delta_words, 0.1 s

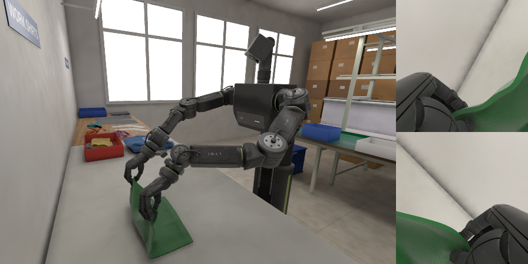R -248 387 703, -10 99 -6, -82 -11 -56, 0, tips 15 38 103, 19 49 106, 3 45 104, -11 42 102, -23 44 92. L -133 386 498, 4 93 -36, 91 11 41, 0, tips 15 -36 104, 18 -48 106, 3 -44 104, -11 -40 102, -24 -41 92. Base. Camera 514, 1 24 97, 100 -3 0

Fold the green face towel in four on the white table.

R left 9 down 6 near 5 tipaway 0t500515493i498487495m500498499r500500500 L left 7 down 6 near 4 tipaway 0t501482492i498513495m500504498l500500500 B500500500
